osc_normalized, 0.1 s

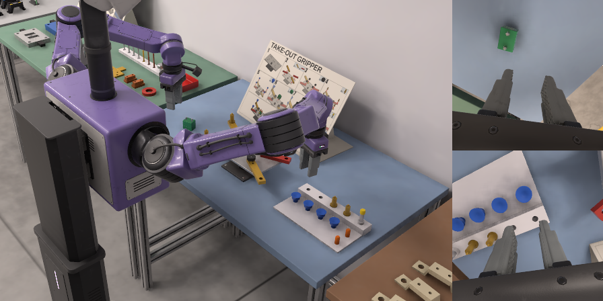R 512 -322 969, 0 1 -100, 24 97 1, 32. L 444 242 970, 1 0 -100, -91 -42 0, 40. Base. Camera -562 -1171 1938, 55 62 -56, 75 -66 1

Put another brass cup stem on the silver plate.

[0.031, -0.144, -0.049, 0.000, -0.002, 0.015, 0.31, 0.000, 0.000, 0.000, 0.000, 0.000, 0.000, 0.14, 0.000, 0.000, 0.000]
